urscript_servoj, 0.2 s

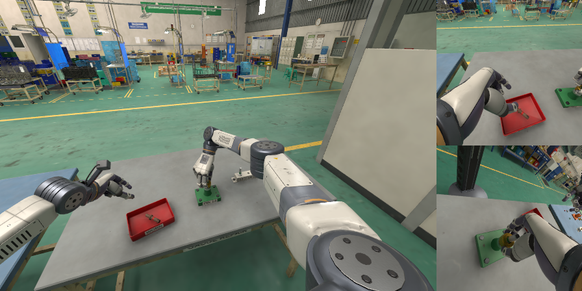R joints 76 43 -84 37 118 -98 -119, 581 -412 92, 0 -1 -100, -36 93 -1, 28, tips 14 25 124, 24 68 125, 5 67 125, -10 40 62, -21 40 55. L joints 77 14 -82 75 62 -43 68, 655 -117 188, -9 -56 -82, -98 18 -1, 22, tips 15 -21 124, 15 -73 126, 6 -43 74, -10 -40 66, -22 -39 60. Torso joints 759. Base. Camera 116 -60 644, 63 -58 -52, -67 -74 0
servoj([1.3219, 0.7544, -1.4661, 0.6372, 2.0679, -1.7052, -2.0759]) # right
rq_move(180) # right
set_thumb([0.014, 0.025, 0.124]) # right
set_index([0.024, 0.068, 0.125]) # right
set_middle([0.005, 0.067, 0.125]) # right
set_ring([-0.010, 0.040, 0.062]) # right
set_little([-0.021, 0.040, 0.055]) # right
servoj([1.3408, 0.2524, -1.4320, 1.3167, 1.0866, -0.7560, 1.1830]) # left
rq_move(197) # left
set_thumb([0.015, -0.021, 0.124]) # left
set_index([0.015, -0.073, 0.126]) # left
set_middle([0.006, -0.043, 0.074]) # left
set_ring([-0.010, -0.040, 0.066]) # left
set_little([-0.022, -0.039, 0.060]) # left
set_torso([0.759])
set_base([0.000, 0.000, 0.0000])

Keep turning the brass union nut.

servoj([1.2543, 0.9973, -1.4238, 1.0122, 2.1429, -1.3015, -1.5280]) # right
rq_move(220) # right
set_thumb([0.018, 0.049, 0.117]) # right
set_index([0.022, 0.055, 0.122]) # right
set_middle([0.005, 0.056, 0.121]) # right
set_ring([-0.010, 0.040, 0.059]) # right
set_little([-0.021, 0.040, 0.054]) # right
servoj([1.3412, 0.2528, -1.4316, 1.3162, 1.0881, -0.7562, 1.1816]) # left
set_middle([0.006, -0.043, 0.075]) # left
set_base([0.000, 0.000, -0.0004])
